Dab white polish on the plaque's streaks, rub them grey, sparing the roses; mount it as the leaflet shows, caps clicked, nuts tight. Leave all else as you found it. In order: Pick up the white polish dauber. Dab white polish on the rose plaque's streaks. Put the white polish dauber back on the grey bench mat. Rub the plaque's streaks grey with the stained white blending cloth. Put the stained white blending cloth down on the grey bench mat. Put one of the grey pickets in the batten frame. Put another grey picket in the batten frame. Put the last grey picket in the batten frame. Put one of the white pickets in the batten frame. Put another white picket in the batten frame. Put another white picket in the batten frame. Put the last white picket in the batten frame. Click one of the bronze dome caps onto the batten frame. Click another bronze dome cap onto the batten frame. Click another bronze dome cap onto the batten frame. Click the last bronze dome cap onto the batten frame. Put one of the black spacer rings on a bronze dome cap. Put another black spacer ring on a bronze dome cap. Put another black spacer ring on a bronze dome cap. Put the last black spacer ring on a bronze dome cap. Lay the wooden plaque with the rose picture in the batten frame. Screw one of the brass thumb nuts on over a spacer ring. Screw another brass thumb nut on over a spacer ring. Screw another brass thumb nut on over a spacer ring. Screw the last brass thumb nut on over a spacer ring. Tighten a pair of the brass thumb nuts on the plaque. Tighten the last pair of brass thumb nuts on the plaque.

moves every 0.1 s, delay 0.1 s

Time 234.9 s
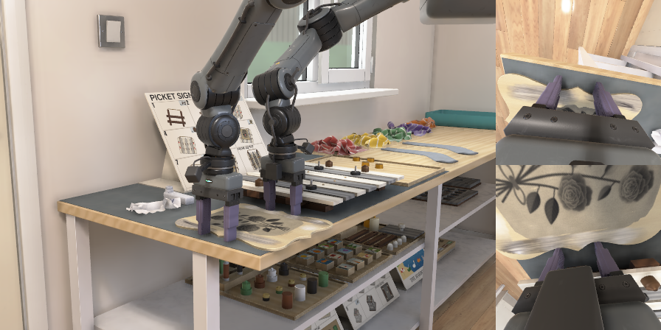C511 R521590569503600502420501560061e546482624 L484590522498600498421500562060e514466481

R492500489 L508501510
hold
hold
hold
hold
R492493490 L508494510
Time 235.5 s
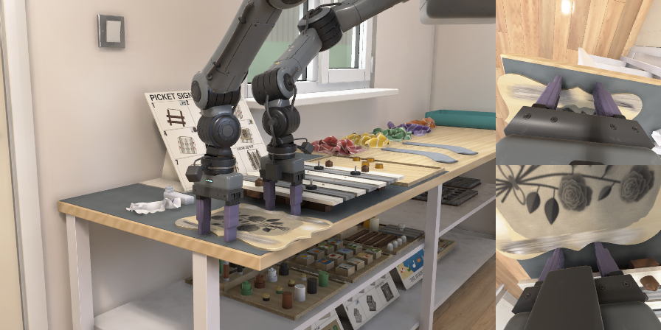C511 R521590569503600502420501560061e546482623 L484590522498600497422500562060e514466481

R492485490 L508486510
R492474490 L507476510
R493467491 L508470511
R495465494 L510469514
R498468499 L513472519
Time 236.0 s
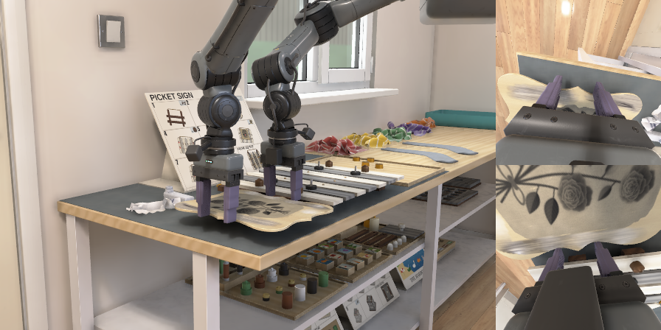C511 R521579569502600503420500561061e544478626 L484578522497600497422500562060e514461477

R503475508 L518479528
R507482516e501490532 L522485535e495494511
R509486520e503491534 L525490540
R509488520 L525492540
R510490519 L525493540
